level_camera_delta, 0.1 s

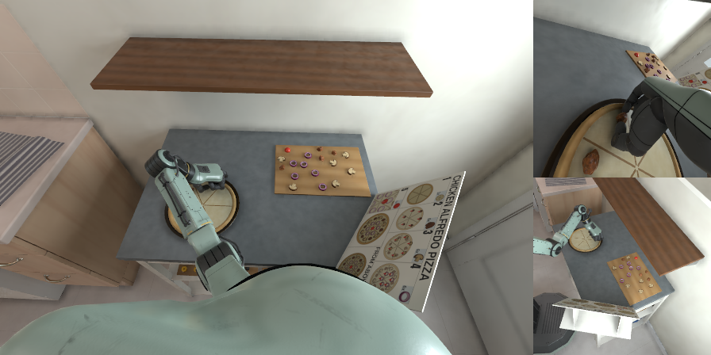R -208 759 510, 0 100 0, 89 0 46, 12, tips 22 34 128, 23 78 130, 8 53 85, -13 49 75. Base. Head 26 54. Camera 772, 0 81 59, 100 0 0

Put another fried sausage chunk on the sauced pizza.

R501493500500500500501t500501500i500501500m500500501r500500501 B500500500
